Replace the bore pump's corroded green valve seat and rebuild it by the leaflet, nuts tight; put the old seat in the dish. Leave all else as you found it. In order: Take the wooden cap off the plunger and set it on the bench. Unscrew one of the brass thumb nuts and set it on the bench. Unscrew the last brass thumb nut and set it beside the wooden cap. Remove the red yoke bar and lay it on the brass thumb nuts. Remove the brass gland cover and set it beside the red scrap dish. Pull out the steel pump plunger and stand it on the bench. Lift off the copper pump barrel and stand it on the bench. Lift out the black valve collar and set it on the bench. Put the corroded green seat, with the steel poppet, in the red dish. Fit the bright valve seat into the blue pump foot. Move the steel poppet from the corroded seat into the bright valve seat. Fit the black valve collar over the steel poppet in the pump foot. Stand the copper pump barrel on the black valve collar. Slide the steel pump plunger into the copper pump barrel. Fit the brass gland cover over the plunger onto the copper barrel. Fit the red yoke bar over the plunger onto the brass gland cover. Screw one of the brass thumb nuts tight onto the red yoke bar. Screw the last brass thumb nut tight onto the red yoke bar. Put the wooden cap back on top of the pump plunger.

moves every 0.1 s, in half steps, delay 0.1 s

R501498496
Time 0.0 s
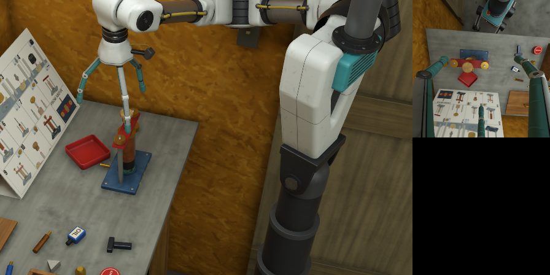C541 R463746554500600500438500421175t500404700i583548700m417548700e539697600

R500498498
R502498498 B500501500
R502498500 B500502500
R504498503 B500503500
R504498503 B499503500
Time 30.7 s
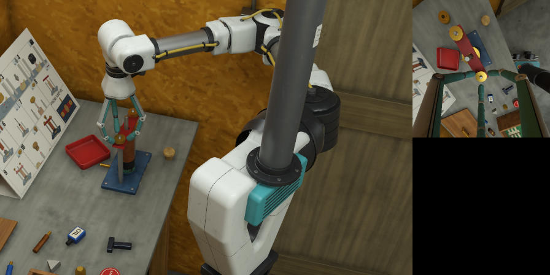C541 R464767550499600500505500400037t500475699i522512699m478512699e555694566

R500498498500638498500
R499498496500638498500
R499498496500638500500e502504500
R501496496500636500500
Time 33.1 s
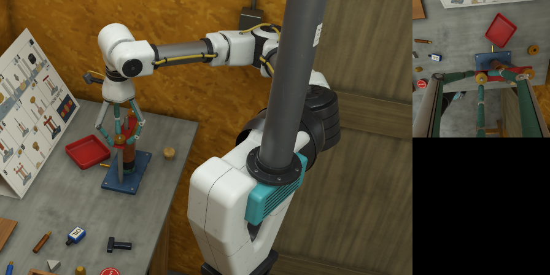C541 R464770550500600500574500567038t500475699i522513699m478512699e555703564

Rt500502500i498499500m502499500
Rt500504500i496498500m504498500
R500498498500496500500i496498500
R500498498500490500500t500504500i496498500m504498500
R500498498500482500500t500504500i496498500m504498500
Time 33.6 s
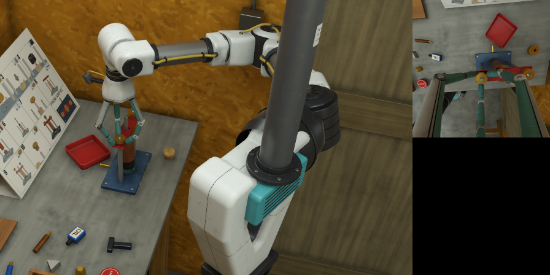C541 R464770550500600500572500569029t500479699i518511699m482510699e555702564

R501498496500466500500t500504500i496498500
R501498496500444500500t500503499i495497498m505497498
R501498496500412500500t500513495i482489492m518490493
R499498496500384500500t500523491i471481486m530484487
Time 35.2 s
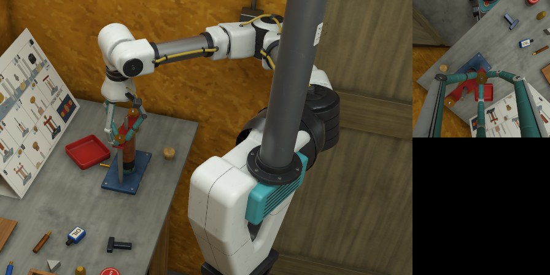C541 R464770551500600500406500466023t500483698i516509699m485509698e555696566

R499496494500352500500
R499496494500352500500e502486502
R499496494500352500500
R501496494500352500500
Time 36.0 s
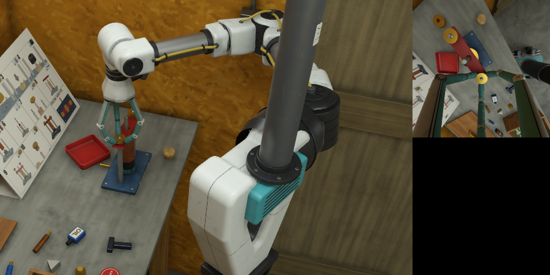C541 R464770551500600500544500410023t500483698i516509699m485509698e555693566

R501496494500352500500
R501496496502352500500
R501496496502352500500
R501494496500360500500e504492501
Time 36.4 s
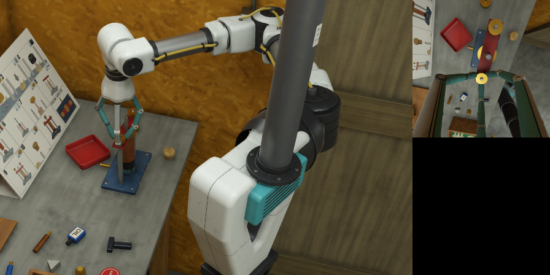C541 R464770550500600500596500472023t500483698i516509699m485509698e554692566

R501496496500400500500
R501496496500444500500
hold
hold
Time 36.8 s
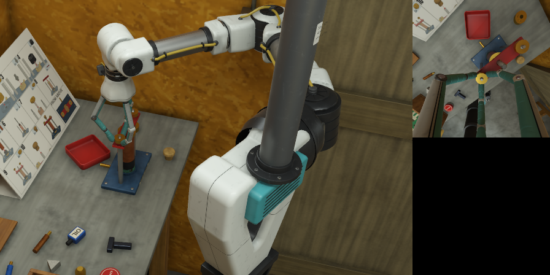C541 R464770550500600500599500516023t500483698i517509699m485509698e554691566

hold
hold
R500496498500504500500t500512496i483489494m517491494
R500496498500510500500t500501500i500500501m500500501
R500496498500530500500t500499500i501500500m499500500
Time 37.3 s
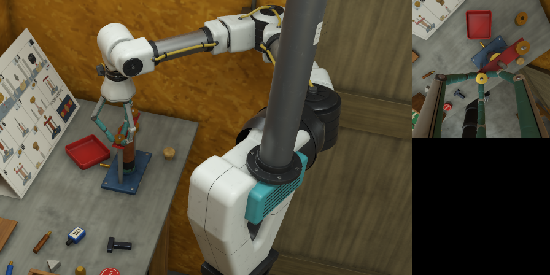C541 R464770550500600500599500514025t500482698i517510699m484509699e554691566

R500496498500554500500t500499500i501501500m499501500
R500492498500584500500t500498499i501501499m499500499e506500501
R501488496500610500500t500498499i501501499m498501499e506500501
R501486496502626500500t500497500i502501499m498501499e504500501
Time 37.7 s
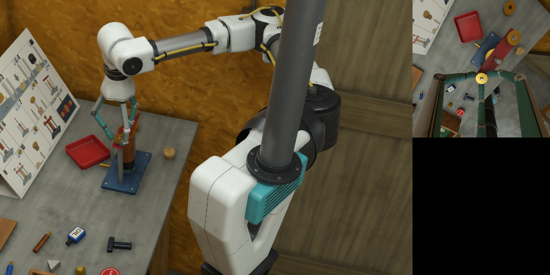C541 R464769550500600500597500474030t500479697i520511699m482511699e555691566

R501486496502634500500t500498501i502501500m497501500e504502501
R501490496500638500500t500498502i502501501m497501501e504502501
R501494496500638500500t500498501i501501501
R501496496500638500500t500498501m498501501
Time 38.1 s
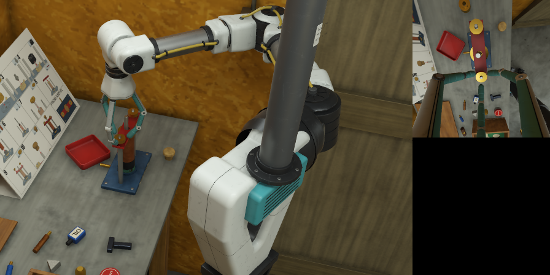C541 R464767550500600500552500414036t500476699i522512699m479512699e555691566

R501496496500638500500
R501496496500638500500t500499500
R500498498500638500500e502508498
R500498498500638500500
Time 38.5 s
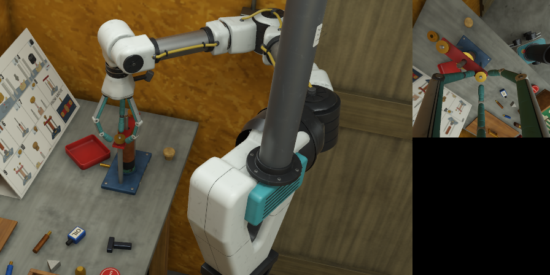C541 R464767550500600500467500406038t500475699i522512700m478512700e555693566

R498498498500638500500
R501498496500638500500
R501498496500636500500e502504500
R500496498500636500500
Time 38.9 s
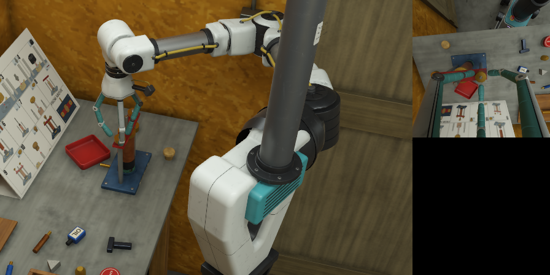C541 R464767550500600500415500447038t500475699i522512700m478512700e555694566

R500498498500638500500
R500496498500638500500
R501498496500638500500
R501498496500638500500e504510499
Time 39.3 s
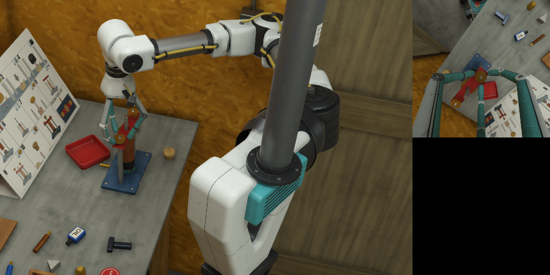C541 R464767550500600500405500532038t500475699i522512700m478512700e555696566

R501498496500638500500
R500496498500638500500
R501498496500638500500e504510499
R501498496500638500500
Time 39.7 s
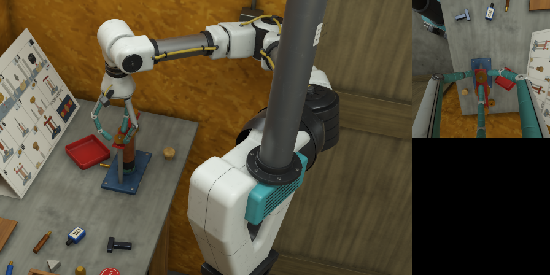C541 R464767550500600500446500584038t500475699i522512700m478512700e555697565

R501498496500638500500
R500502498500638500500e504510499
R500506498502638500500
R500510498502638500500
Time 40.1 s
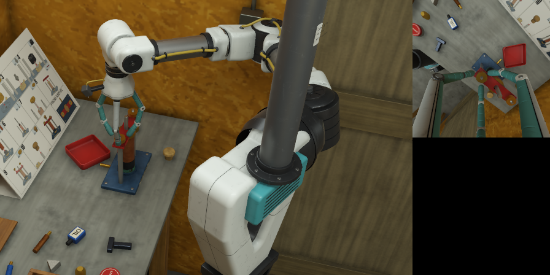C541 R464768550500600500521500598038t500475699i522512700m478512700e555699565

R501510496500630500500
R501506496500594500500e504508499
R501502496500552500500
hold
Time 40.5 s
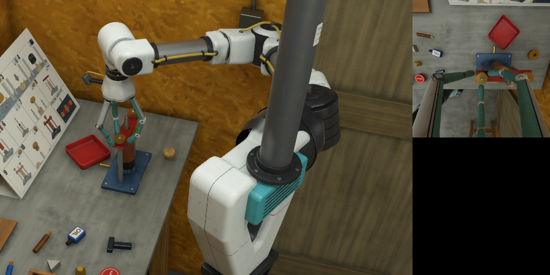C541 R464769550500600500572500570038t500475699i522512700m478512700e555701565

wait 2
R500498498
hold
Rt500502500i497499500m503499500
Rt500504500i495498500m505498500
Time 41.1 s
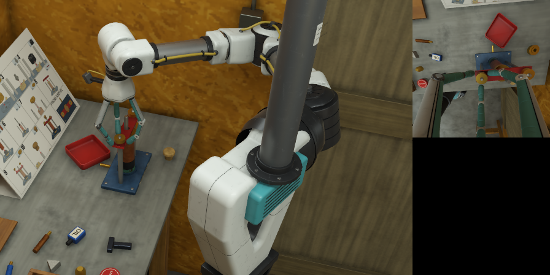C541 R464769550500600500573500568037t500475699i521512700m479512700e555701565

R501498496500498500500t500504500i495498500m504497500
R501498496500492500500t500504500i496497500m504497500
R501498496500482500500t500504500i500499500m504497500
R501498496500464500500t500504500m501500500
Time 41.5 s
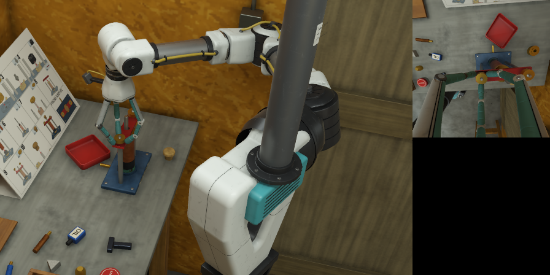C541 R464769550500600500571500571027t500480699i518511700m483509700e555701565

R499498496500442500500t500501500i498499499m502499499
R498498498500412500500t500510497i484491495m515492495
R500496498500384500500t500520492i472483488m528485488
R500496498500364500500t500526489i465478482m537482482e504488503
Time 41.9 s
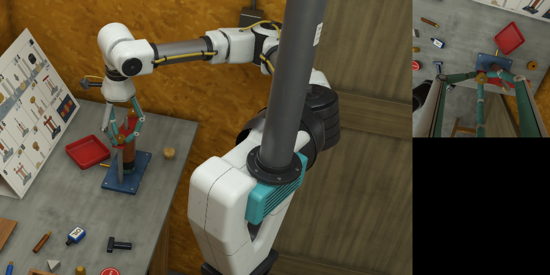C541 R464770550500600500525500597023t500484698i516511699m483506699e555700565

R500496498502356500500i466478483m537485483
R500494498500354500500t500524491i467477483m538487483
R500494498500354500500m539488483e503482505
R498494498500352500500t500523491i468476483m539489483
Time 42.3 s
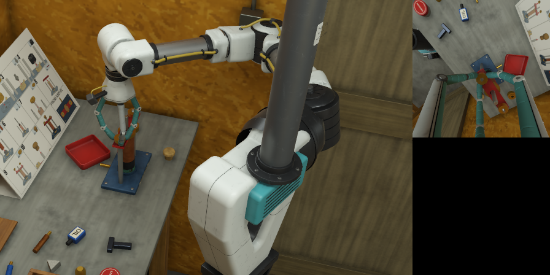C541 R465770550500600500455500589023t500484698i515511699m483505699e555698565

R498494498500352500500
R496494497500352502500
R496494497500352500500m540489483e504486503
R497494495500352500500
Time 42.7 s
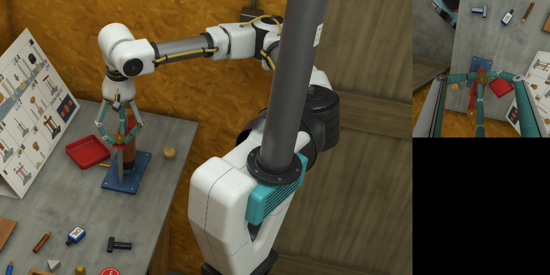C541 R465770551500600500404500527023t500484698i516510699m483506699e555696566

R497494495500352500500
R497494493500352500500
R497494493500352500500i466480484m539489483e502486502
R497494491500352500500
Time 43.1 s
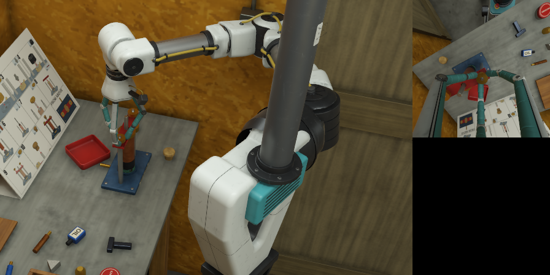C541 R465769551500600500415500447023t500484698i518508699m485508699e555695566

R497494491500352500500
R500496490500352500500i464482483
R502496490500352500500
R502496490500352498500e502486502
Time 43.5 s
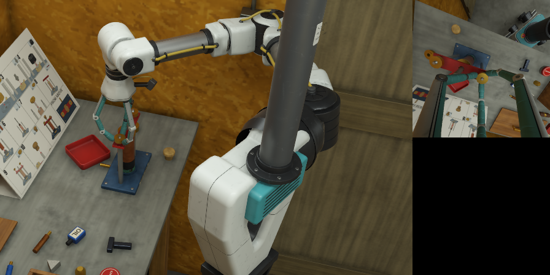C541 R464769551499600500482500402023t500484698i518508699m485509699e555693566

R502496490500352498500i463483483m537487483
R503494492500352498500
R503496492500352500500
R503496492500352500500
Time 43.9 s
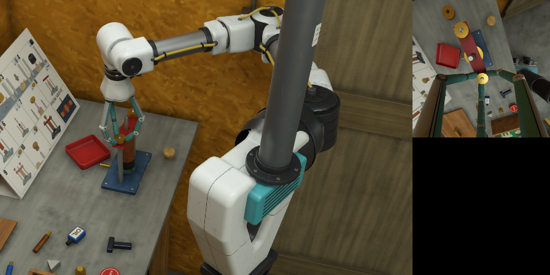C541 R464769551500600500569500428023t500484698i518508699m485508699e554691566

R505494495500352500500i462484483e506492501
R505494495500352500500
R505494497500360500500
R505496497500400500500
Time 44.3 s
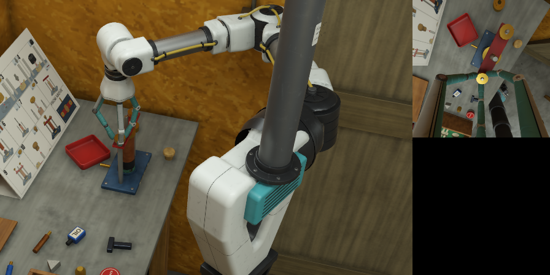C541 R464769550500600500600500491023t500484698i518509699m485508699e554690566

R505496497500444500500
Rt500522492m538488483
hold
R502496498
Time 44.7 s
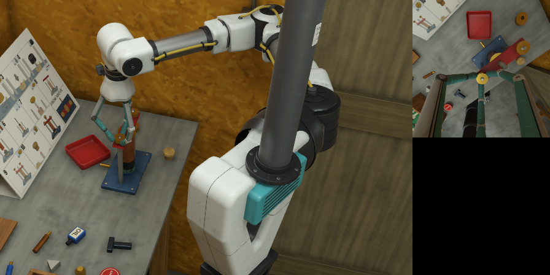C541 R464769550500600500599500516023t500484698i518509699m485508699e554690566

hold
hold
R503498496
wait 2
R502496498500504500500t500513496i476490491m523492491
R502494498500512500500t500502499i496498499m504499499
R502494498500532500500t500499500i501500500m499500500
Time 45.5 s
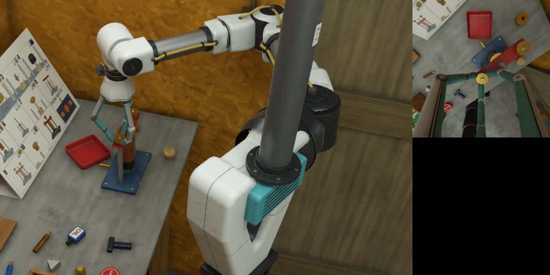C541 R464769550500600500599500514024t500483698i518510700m484509699e554690566

R502494498500554500500t500499500i501501500m499501500
R502492498500586500500t500499500i501502500m499501500
R502490498500610500500t500499500i501502500m499501500
R501488496500628500500t500495500i503502500m495503500e502500500
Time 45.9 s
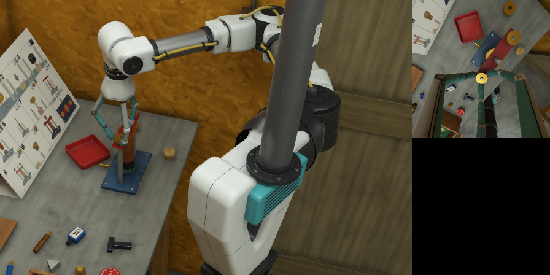C541 R464768551500600500596500474030t500480698i520511700m482510700e555691566

R501488496500634498500t500494501
R501490496500636498500t500495501i501501500
R501494496500636500500t500498501
R501498496500638500500
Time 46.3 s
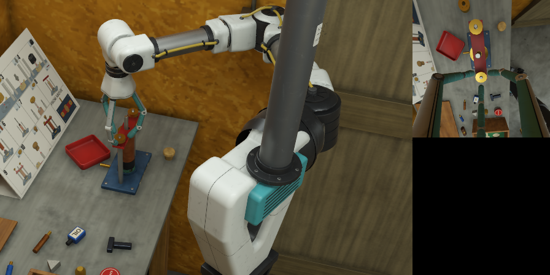C541 R464767550500600500552500414039t500474700i522513700m478513700e555692566

R500498498500638500500e502508498
R500498498500638498500
R498496498502638498500
R499498496500638500500
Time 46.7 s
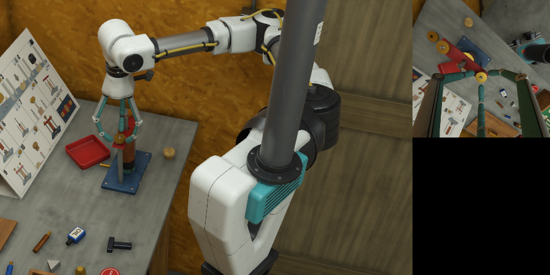C541 R464767551500600500476500403039t500474700i522513700m478513700e555693566

R501498496500638500500e504506501
R500498498500638500500
R500498498500638500500
R500498498500638500500
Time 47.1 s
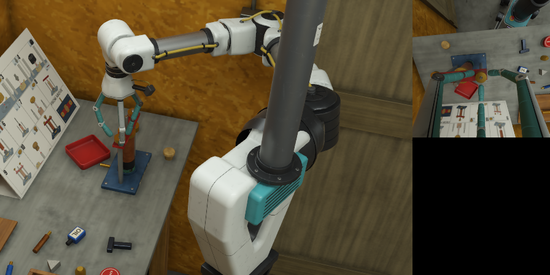C541 R464767551500600500415500448039t500474700i522513700m478513700e555694566

R501498496500638500500
R501496496500638500500e502508498
R501498496500636500500
R501496496500636500500
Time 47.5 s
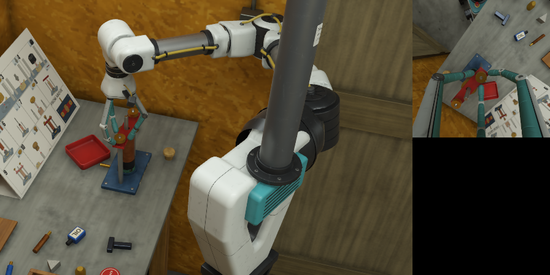C541 R464767551500600500403500523039t500474700i522513700m478513700e555696566

R501498496500638500500e502508498
R501498496500638500500
R500498498500638500500
R500498498500638500500e502510498
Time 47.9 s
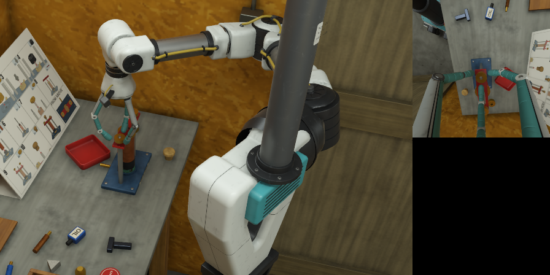C541 R464767550500600500446500584039t500474700i522513700m478513700e555698565

R500498498500638500500
R501502496500638498500
R501506496500638500500e502512498
R501508496502638500500
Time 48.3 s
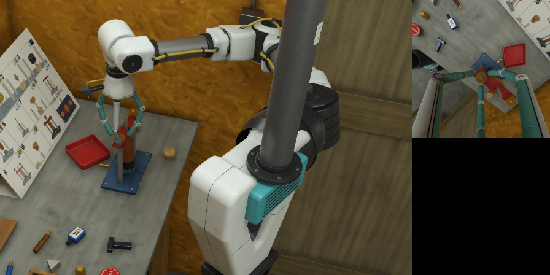C541 R464768550500600500531500595039t500474700i522513700m478513700e555700565

R500508498502630500500
R500504498500594500500
R500502498500552500500
hold
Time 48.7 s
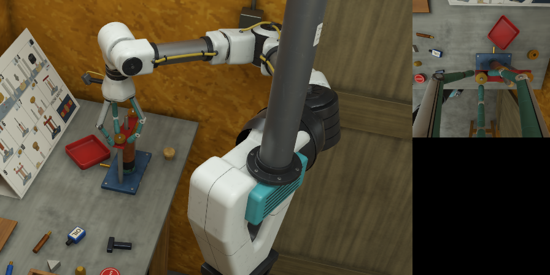C541 R464769551500600500573500569039t500474700i522513700m478513700e555702564

hold
hold
hold
Rt500506500i495497500m505497500
R501496496500496500500
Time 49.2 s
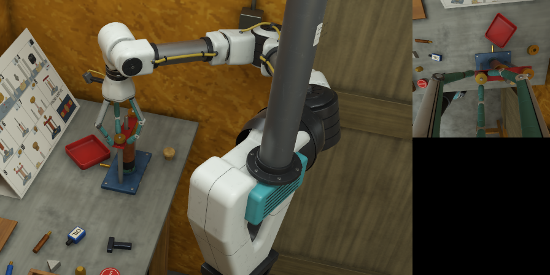C541 R464769551500600500573500568032t500478700i520511700m480511700e555702564

R501496496500492500500t500506500i495497500m505498500
R501496496500482500500t500506500i495497500m505498500
R501498496500464500500t500502500i499500500m505497500
R501498496500442500500t500506498i492496497m507496498
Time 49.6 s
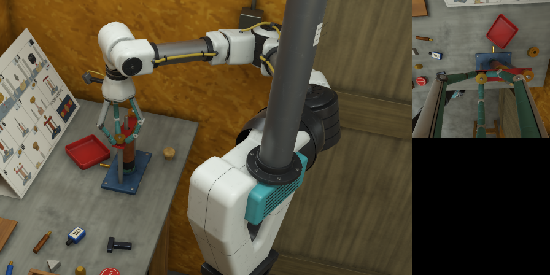C541 R464769550500600500567500574027t500481700i517511700m483510700e555702564

R500498498500412500500t500516494i480487491m520489492e502488502
R500498498500384500500t500520492i474483488m525487488
R500496498500366500500i476483489m525488489
R500496498500358500500
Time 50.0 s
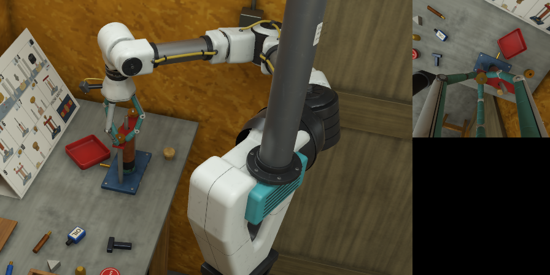C541 R464769550500600500516500599023t500483699i516510699m484508699e555700565

R498496498500354500500m525489490e503482505
R498496498500352500500
R499496496500352500500t500520493i475482489m527488489
R499496496500352500500t500523492i472480487m530487487
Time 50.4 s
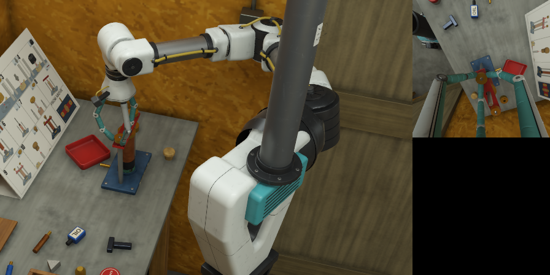C541 R465769551500600500430500571023t500483699i516510699m484508699e555698565

R499496496500352500500t500525490i469478484m533485484
R499496496500352500500t500526489i467477483m535484483e504486503
R499496496500352500500t500526490
R499496496500352500500m534484484
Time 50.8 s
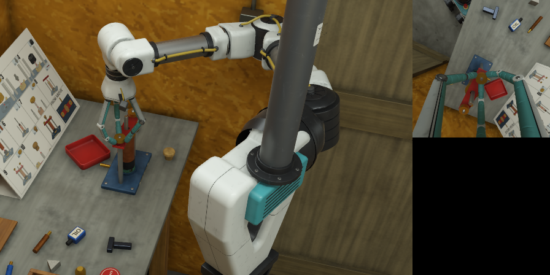C541 R465769551500600500400500507023t500483698i516509699m485509699e555696566

R499496496500352500500
R499496494500352500500
R499496494500354500500e502486502
R499496494500354500500
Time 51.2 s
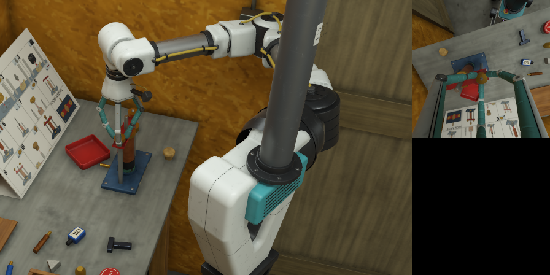C541 R464769551500600500428500431023t500483698i516509699m485509699e555695566

R501494494500352500500
R501496494500352498500
R501496494500352498500
R501496494500352500500e502486502
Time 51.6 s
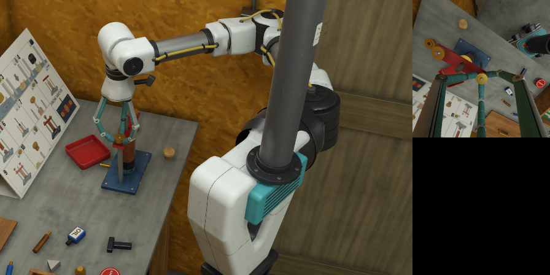C541 R464769551500600500513500401023t500483698i516509699m485509699e555693566

R501496494500352500500
R503494496500352500500
R503496496500352500500
R503496496500352500500
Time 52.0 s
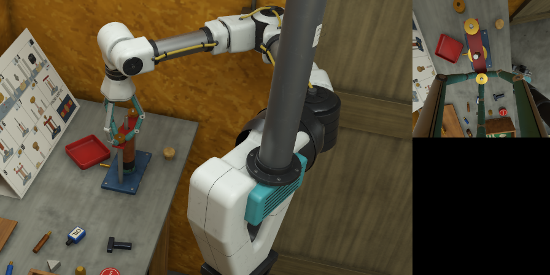C541 R464769551500600500576500435023t500483698i516509699m485509699e554691566

R503494496500354500500e504490501
R503494496500360500500
R501496496500400500500
R500496498502444500500
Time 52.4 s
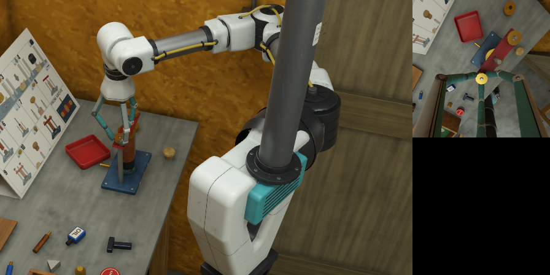C541 R464769550500600500600500506023t500483698i517509699m485509699e554690566

hold
hold
R500496498500498500500
hold
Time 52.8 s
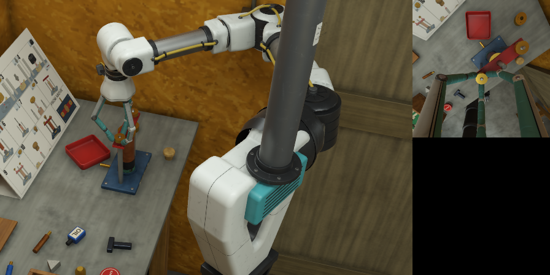C541 R464769550500600500599500515023t500483698i516509699m485509699e554690566

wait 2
R502496498500504500500t500513496i482489493m518491493
R502496498500510500500t500499500i500500501m500500501
R500494498500530500500i501500500m499500500
R500494498500554500500t500499500i501501500m499501500
